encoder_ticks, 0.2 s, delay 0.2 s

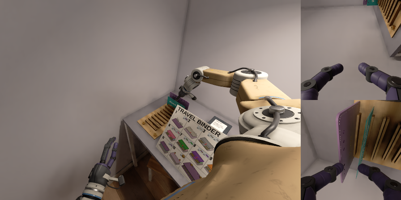R joints 62 73 -73 71 -49 -18 -14, 451 -656 147, 43 -28 -86, 0 95 -31, 23, tips 0 -20 146, 0 20 147. L joints 31 14 -95 101 42 -17 26, 371 -106 229, 66 -75 0, 0 0 -100, 25, tips 0 21 146, 0 -21 147. Torso joints 699. Base. Head -40 39. Camera 81 -59 669, 59 -50 -63, -65 -76 0
2750,2881,1219,2856,1485,1839,1891,23,0,-20,146,0,20,147,2405,2209,963,3195,2529,1860,2340,25,0,21,146,0,-21,147,699,0,0,2048,1591,2492

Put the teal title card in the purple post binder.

2747,2844,1217,2826,1496,1823,1896,23,0,-20,146,0,20,147,2404,2209,962,3196,2529,1860,2340,25,0,21,145,0,-21,146,699,0,0,2048,1592,2492
